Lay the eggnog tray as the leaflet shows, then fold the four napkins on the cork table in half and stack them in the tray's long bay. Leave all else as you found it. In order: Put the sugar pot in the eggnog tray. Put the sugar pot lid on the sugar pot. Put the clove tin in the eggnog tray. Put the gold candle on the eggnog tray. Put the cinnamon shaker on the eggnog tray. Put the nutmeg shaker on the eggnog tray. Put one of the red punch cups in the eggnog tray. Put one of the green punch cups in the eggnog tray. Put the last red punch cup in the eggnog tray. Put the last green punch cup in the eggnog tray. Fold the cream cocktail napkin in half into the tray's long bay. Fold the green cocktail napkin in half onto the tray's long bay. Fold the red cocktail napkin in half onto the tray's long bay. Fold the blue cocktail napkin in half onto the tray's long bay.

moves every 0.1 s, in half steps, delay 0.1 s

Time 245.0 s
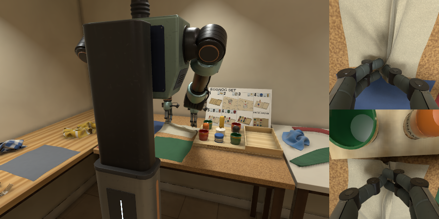C516 R548612553500600500466500406000t500496645i512505646m488506646e535550473 L504612572500600500467500406000t500505646i512491647m488487647e464543503

R497500495t500501499i500499499m500500499 L499500498
R498504493t500493500i500506500m500506500 L499504496
R498506493501500502500t500482501i500513501m500513501 L499506498
R498506493t500484501i500518501m500518501 L499508498
R498506491501500502500t500483500i500516500 L499506498
R498506491t500490500m500509500 L499506498
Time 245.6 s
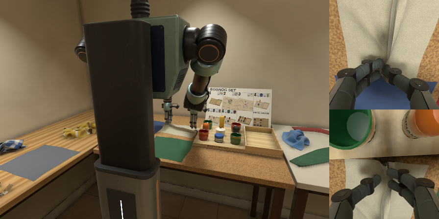C516 R547614552499600501466500406016t500483646i512515647m488516647e535551472 L504614572500600500467500406000t500505646i512491647m488487647e464543504

R498506493500500502500 L499508498
R497506495501500502500m500502500 L499508498
R499506496 L499506498
R499508496 L499506496
R499508496 L499506496
